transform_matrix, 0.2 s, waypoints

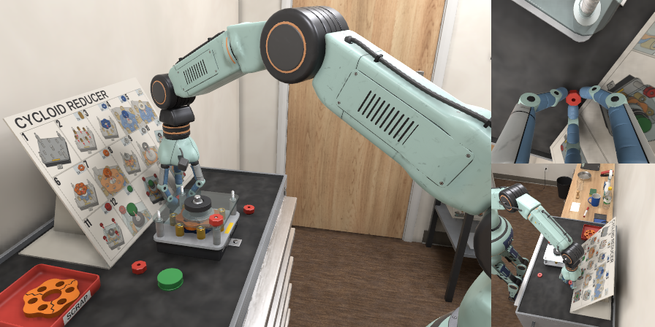R 563 -310 976, 0 0 -100, 100 0 0, 23, tips 0 -18 147, 17 10 147, -17 10 147. Base. Camera 222 431 1380, 22 -90 -37, -97 -24 0
matrix: -0.003 1.000 -0.004 0.563 1.000 0.003 0.001 -0.310 0.001 -0.004 -1.000 0.976; gripper: 0.023; thumb: 0.000 -0.018 0.147; index: 0.017 0.010 0.147; middle: -0.017 0.010 0.147
base: 0.000 0.000 0.000

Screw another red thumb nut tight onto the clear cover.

gripper: 0.005; thumb: 0.000 -0.004 0.140; index: 0.000 0.000 0.137; middle: 0.001 0.000 0.136
